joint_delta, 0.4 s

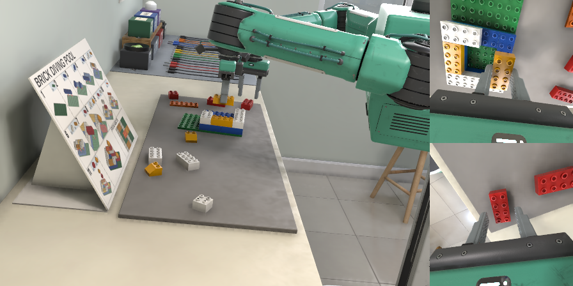R joints 90 69 -99 114 86 -81 -45, 505 -374 59, 0 0 -100, 100 1 0, 46. L joints 95 -6 -101 76 -82 81 -89, 546 -170 91, 0 1 -100, 17 -99 -1, 30. Torso joints 587. Base. Camera 239 1287 523, 20 -91 -37, -96 -25 10

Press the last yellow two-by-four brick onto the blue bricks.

R499500500500500501500500 L485491475492491471491490 B500500500
